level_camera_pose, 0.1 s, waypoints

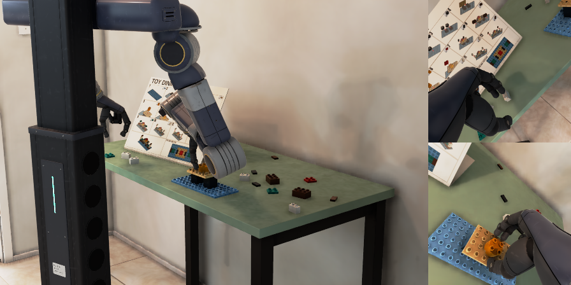R -38 575 2015, 0 100 3, 76 -2 64, 41, tips 15 19 124, 24 75 126, 6 75 125, -10 41 63, -22 39 57. L -348 526 2239, 0 100 0, -93 0 -37, 41, tips 15 -18 124, 24 -75 126, 7 -75 126, -10 -40 66, -21 -39 60. Base. Camera 1413, 0 24 97, 100 1 0
R490644754500600503576498564041t500500500i500500500m500500500r500500500l500500500 L413632810500600500407500463041t500500500i500500500m500500500r500500500l500500500 B500500500

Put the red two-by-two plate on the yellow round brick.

R491639754500600503576498565042m500501500r500500502l500500502 L413632810500600500407500465042i499500500
